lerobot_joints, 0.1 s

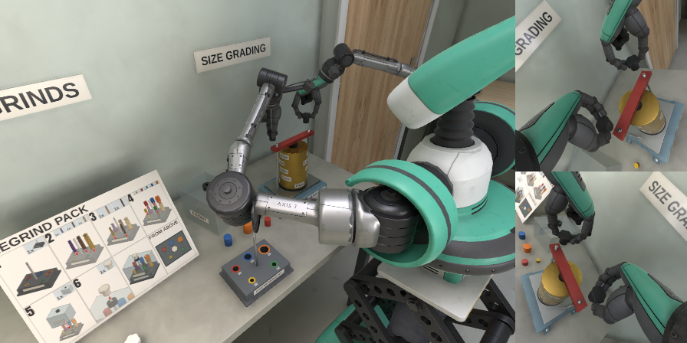R joints 113 46 -81 102 90 -74 27, 524 -83 313, -2 1 -100, 83 55 -1, 28, tips 14 26 124, 24 70 125, 6 68 125, -10 43 56, -22 42 51. L joints 94 42 -59 105 77 -86 27, 520 82 308, 1 0 -100, -84 55 -1, 28, tips 15 -26 124, 24 -68 125, 6 -70 125, -10 -43 56, -22 -42 51. Torso joints 227. Base. Camera -101 621 712, 66 -50 -56, -63 -78 -5
{"right_j1.pos": 113.4, "right_j2.pos": 45.7, "right_j3.pos": -80.8, "right_j4.pos": 102.4, "right_j5.pos": 90.0, "right_j6.pos": -73.8, "right_j7.pos": 26.6, "right_grip.pos": 29, "right_thumb_x.pos": 14.2, "right_thumb_y.pos": 26.1, "right_thumb_z.pos": 123.9, "right_index_x.pos": 24.0, "right_index_y.pos": 70.1, "right_index_z.pos": 125.3, "right_middle_x.pos": 5.7, "right_middle_y.pos": 68.5, "right_middle_z.pos": 124.5, "right_ring_x.pos": -9.9, "right_ring_y.pos": 43.4, "right_ring_z.pos": 55.7, "right_little_x.pos": -21.8, "right_little_y.pos": 41.9, "right_little_z.pos": 50.6, "left_j1.pos": 94.5, "left_j2.pos": 41.7, "left_j3.pos": -58.6, "left_j4.pos": 105.4, "left_j5.pos": 76.5, "left_j6.pos": -85.7, "left_j7.pos": 26.6, "left_grip.pos": 29, "left_thumb_x.pos": 14.9, "left_thumb_y.pos": -25.9, "left_thumb_z.pos": 124.2, "left_index_x.pos": 23.5, "left_index_y.pos": -68.3, "left_index_z.pos": 125.1, "left_middle_x.pos": 5.8, "left_middle_y.pos": -69.5, "left_middle_z.pos": 124.9, "left_ring_x.pos": -9.9, "left_ring_y.pos": -42.6, "left_ring_z.pos": 56.1, "left_little_x.pos": -22.0, "left_little_y.pos": -41.9, "left_little_z.pos": 50.6, "t1.pos": 226.8, "forward.pos": 0.0, "left.pos": 0.0, "turn_left.pos": 0.0}

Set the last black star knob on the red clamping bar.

{"right_j1.pos": 112.6, "right_j2.pos": 46.1, "right_j3.pos": -81.0, "right_j4.pos": 103.0, "right_j5.pos": 89.6, "right_j6.pos": -73.1, "right_j7.pos": 26.8, "right_grip.pos": 14, "right_thumb_x.pos": 17.1, "right_thumb_y.pos": 36.2, "right_thumb_z.pos": 121.9, "right_index_x.pos": 23.1, "right_index_y.pos": 62.1, "right_index_z.pos": 123.3, "right_middle_x.pos": 5.7, "right_middle_y.pos": 64.4, "right_middle_z.pos": 123.4, "right_ring_x.pos": -10.2, "right_ring_y.pos": 42.8, "right_ring_z.pos": 55.9, "right_little_x.pos": -21.1, "right_little_y.pos": 41.1, "right_little_z.pos": 51.3, "left_j1.pos": 94.5, "left_j2.pos": 41.8, "left_j3.pos": -58.5, "left_j4.pos": 105.5, "left_j5.pos": 76.6, "left_j6.pos": -85.8, "left_j7.pos": 26.6, "left_grip.pos": 14, "left_thumb_x.pos": 16.5, "left_thumb_y.pos": -41.0, "left_thumb_z.pos": 120.6, "left_index_x.pos": 22.4, "left_index_y.pos": -60.0, "left_index_z.pos": 123.1, "left_middle_x.pos": 6.1, "left_middle_y.pos": -63.7, "left_middle_z.pos": 122.8, "left_ring_x.pos": -10.0, "left_ring_y.pos": -42.4, "left_ring_z.pos": 56.0, "left_little_x.pos": -21.6, "left_little_y.pos": -41.9, "left_little_z.pos": 50.5, "t1.pos": 226.9, "forward.pos": 0.1, "left.pos": -0.1, "turn_left.pos": 0.0}
